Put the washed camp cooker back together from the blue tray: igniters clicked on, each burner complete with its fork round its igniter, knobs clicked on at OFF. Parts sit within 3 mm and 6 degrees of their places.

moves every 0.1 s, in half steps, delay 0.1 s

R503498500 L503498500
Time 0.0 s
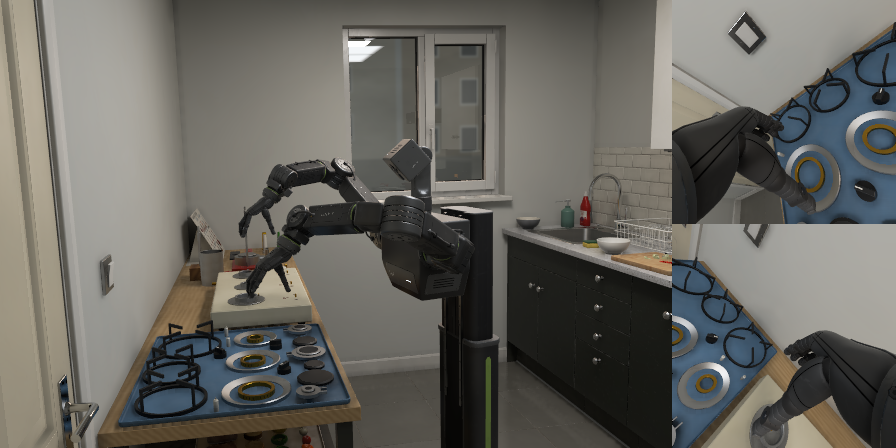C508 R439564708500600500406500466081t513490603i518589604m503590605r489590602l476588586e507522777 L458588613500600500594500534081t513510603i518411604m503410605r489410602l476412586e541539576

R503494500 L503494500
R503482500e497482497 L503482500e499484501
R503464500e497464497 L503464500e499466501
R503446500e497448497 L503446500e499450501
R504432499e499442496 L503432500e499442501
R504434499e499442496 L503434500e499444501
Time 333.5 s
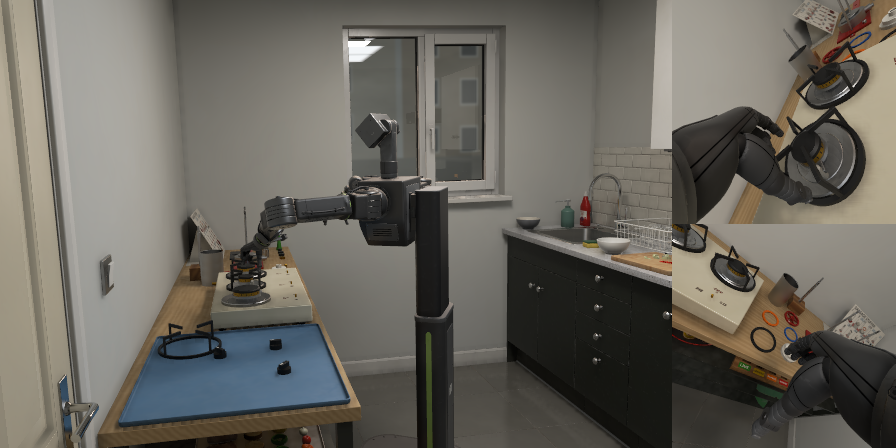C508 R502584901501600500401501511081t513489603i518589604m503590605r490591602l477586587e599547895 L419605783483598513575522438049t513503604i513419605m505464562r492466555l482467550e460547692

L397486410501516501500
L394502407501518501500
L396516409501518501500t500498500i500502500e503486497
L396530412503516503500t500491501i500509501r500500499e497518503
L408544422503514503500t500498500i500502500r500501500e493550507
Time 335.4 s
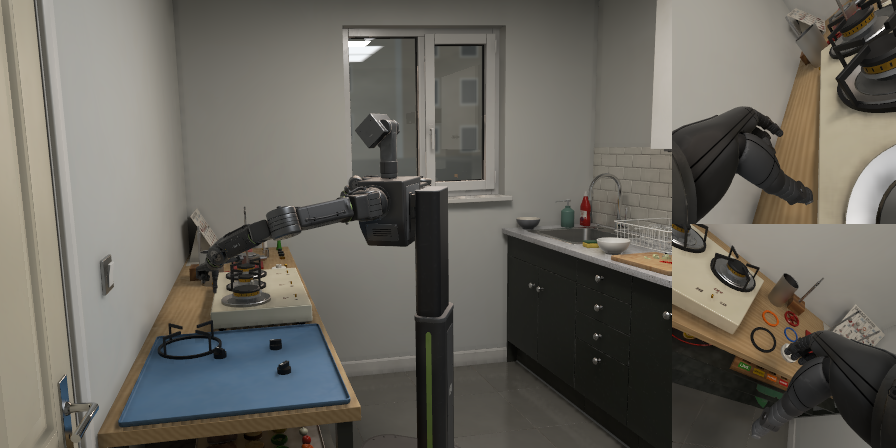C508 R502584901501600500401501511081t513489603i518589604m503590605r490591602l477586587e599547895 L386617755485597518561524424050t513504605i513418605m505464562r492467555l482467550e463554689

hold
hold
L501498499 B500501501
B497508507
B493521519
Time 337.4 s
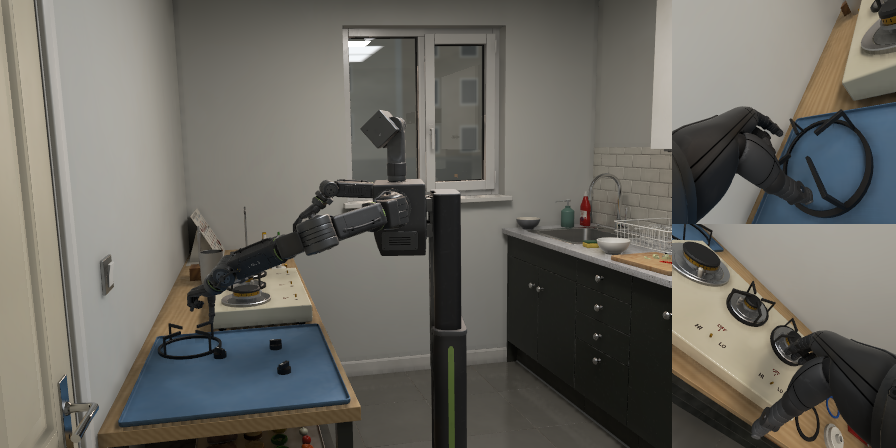C508 R473584837501600500401501485081t513489603i518589604m503590605r490591602l477586587e568547857 L400617666480597513579524443050t513504605i513418605m505464562r492467555l482467550e491554622

hold
hold
L501510504
L503522506
L504542504
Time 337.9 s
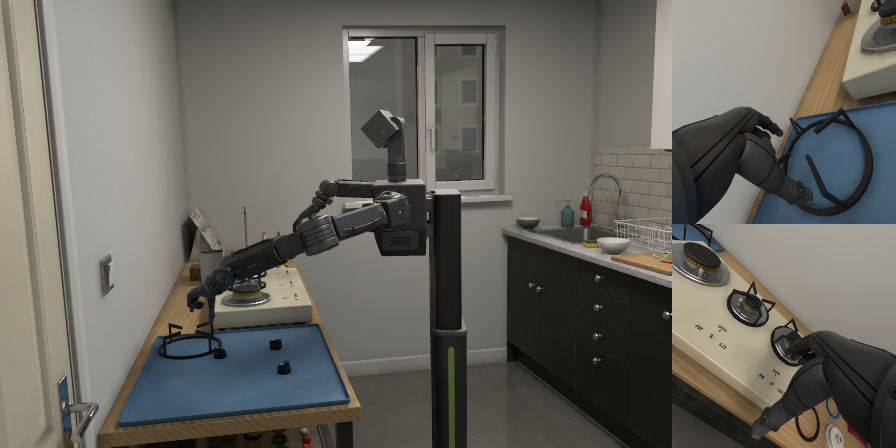C508 R473584837501600500401501485081t513489603i518589604m503590605r490591602l477586587e568547857 L400618666481597513579524443050t513504605i513418605m505464562r492467555l482467550e491554622

L503554503
L503562500
L501560499
L503550500
L503536500500500500500
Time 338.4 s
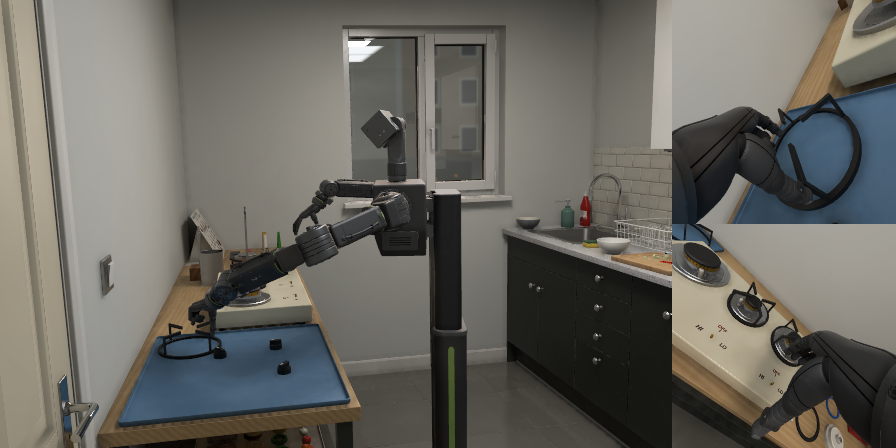C508 R472584837501600500401501485081t513489603i518589604m503590605r490591602l477586587e568547857 L400629667481597514579524443050t513504605i513418605m505464562r492467555l482467550e490561625

L503520500
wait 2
Lt500498500i500504500
Lt500495500i500506500
Li500506500
Lt500496500i500506500
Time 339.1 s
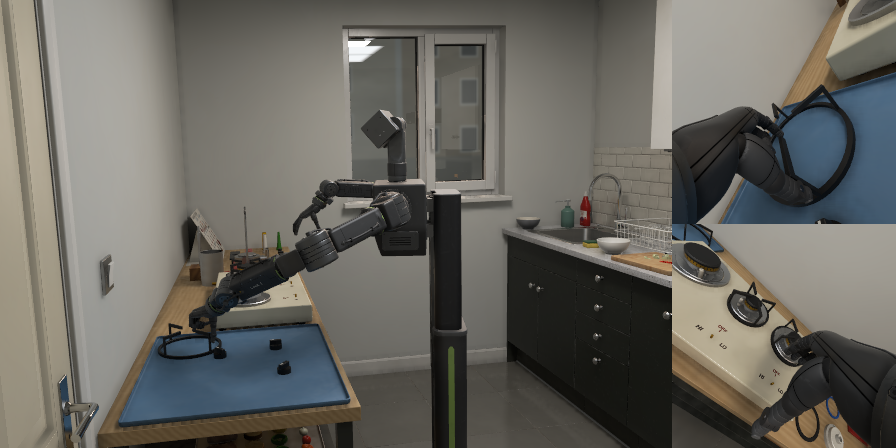C508 R473584837501600500401501485081t513489603i518589604m503590605r490591602l477586587e568547857 L400633667481597514579523443045t513500605i513423605m505464562r492467555l482467550e490565626

Lt500501500i500501500
Lt500488500i501513500m500500499r500499499
Lt501474499i502525498m500500498r500500498l501500498
Lt502465496i503535494m500500497r500500497
Lm500500497
Lt502465495i503534493m500500497r500500498l500500498
Lt502464494m500500497r500500498
Lr500500498l500500498
Lm500500497r500500498l500499498
hold
Lm500500498r500500498l500499498
L503492500
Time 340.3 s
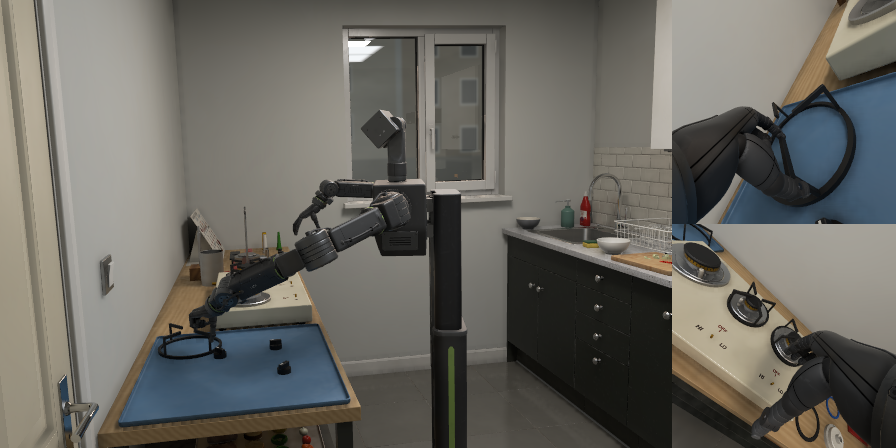C508 R473584837501600500401501485081t513489603i518589604m503590605r490591602l477586587e568547857 L400633667481597513579523443040t512498605i513427605m506464555r492467550l482466545e490565626

L503480500t503465495m500499499r499499498l500499498
L503458500
L504434502e502454484
L511410512t504464494m500499499r500499499e503436480
L519392526e503420480
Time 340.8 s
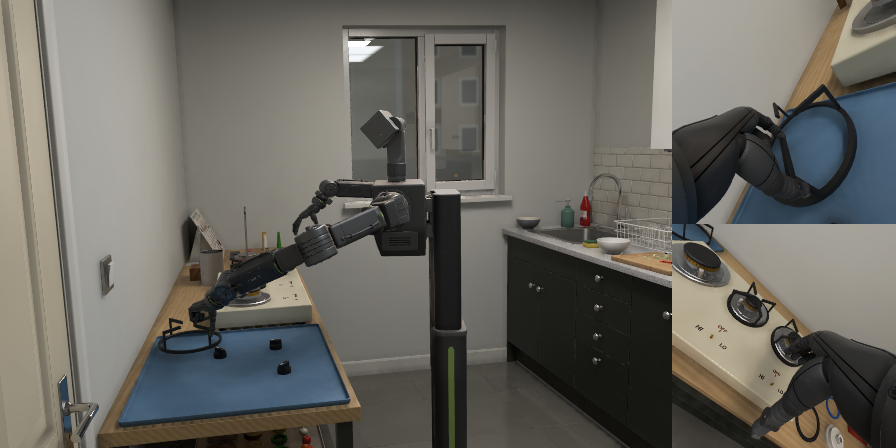C508 R472584837501600500401501485081t513489603i518589604m503590605r490591602l477586587e568547857 L400627667481597513579523443040t512498605i514427605m506463553r491466548l482465543e490561625

Re496502501 L529386547e503408486
L538390569
L548404587e499420501
L556420602
L561436610
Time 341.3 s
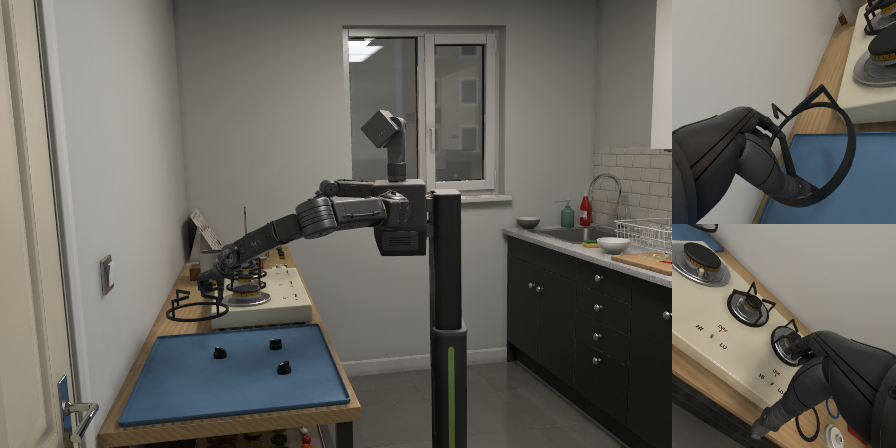C508 R472584837501600500401501485081t513489603i518589604m503590605r490591602l477586587e568547857 L406606679481597513579523443041t514498605i513427605m505462553r492465547l482465543e491543622

L564450616
L565460620
L564470622
L564476624e465508539
L565482623e459506550
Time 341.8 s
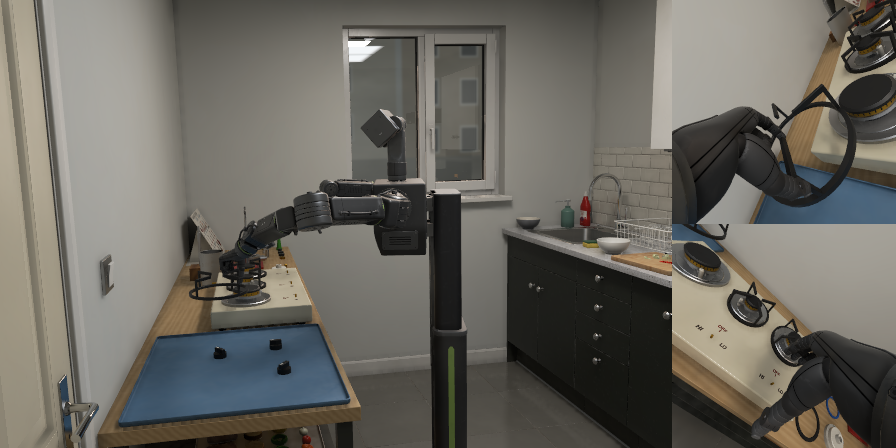C508 R473584837501600500401501485081t513489603i518589604m503590605r490591602l477586587e568546857 L418598703481597513579523443041t514498605i513427605m505462553r492465547l482465543e488539625

L565488623
L564494619503500500500
L559504607
L550518593
L540532570
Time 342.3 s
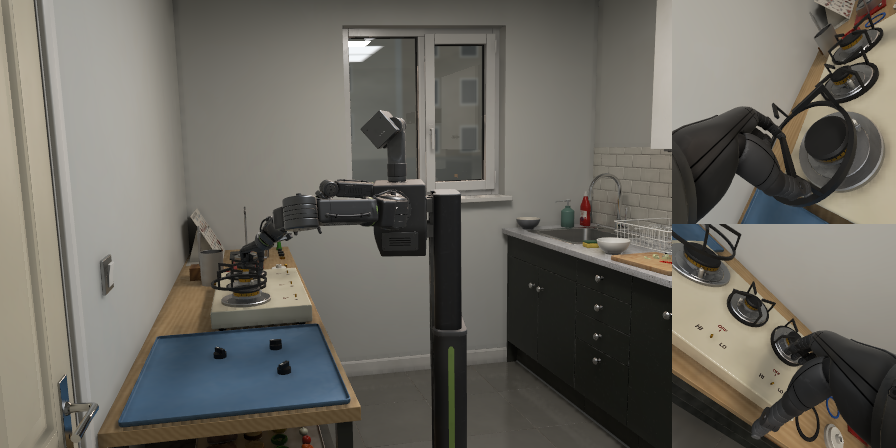C508 R473584837501600500401501485081t513489603i518589604m503590605r490591602l477586587e568547857 L430597727482597513579522443041t514498605i513427605m505462553r492465547l482465543e479541636

L526544542503500503500e478536538
L514546517e490530521
L507540504e496528510
L504528499e498522504
hold
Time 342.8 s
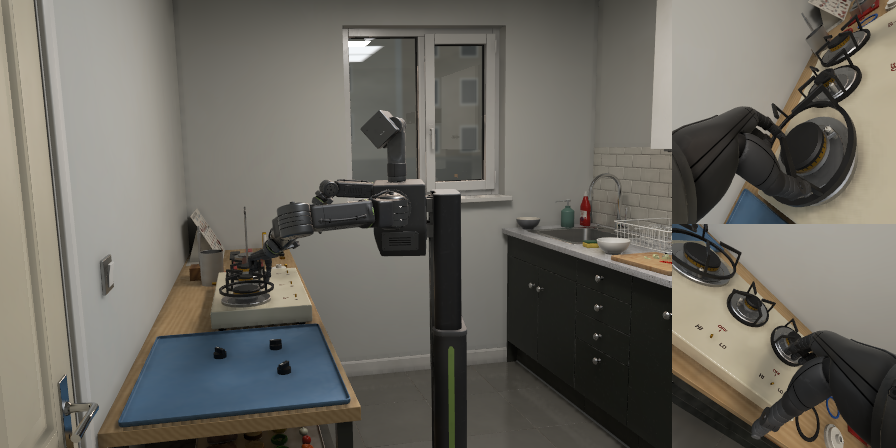C508 R472584837501600500401501485081t513489603i518589604m503590605r490591602l477586587e568547857 L434606735481597513579523444041t514498605i514427605m505462553r492465547l482465543e475547644

hold
hold
hold
hold
hold
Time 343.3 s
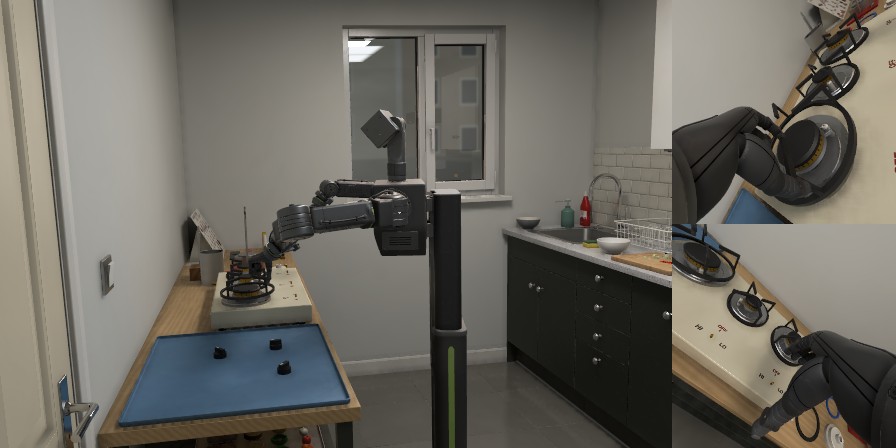C508 R473584837501600500401501485081t513489603i518589604m503590605r490591602l477586587e568547857 L434608735481597514579523444041t514498605i513427605m505462553r492465547l482465543e475549644

L502496496
L500496494
hold
hold
hold
